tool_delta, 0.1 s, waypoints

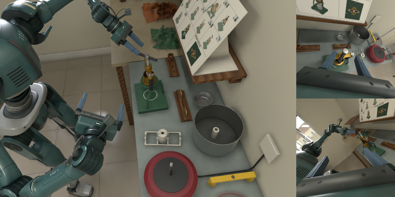R -176 561 426, 3 16 99, 90 43 -9, 110. L -77 627 772, 69 67 -26, -24 -13 -96, 58. Base. Camera 965, -5 79 61, 100 6 0

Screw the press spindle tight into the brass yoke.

R500500500 L500499497505489449525 B500500500
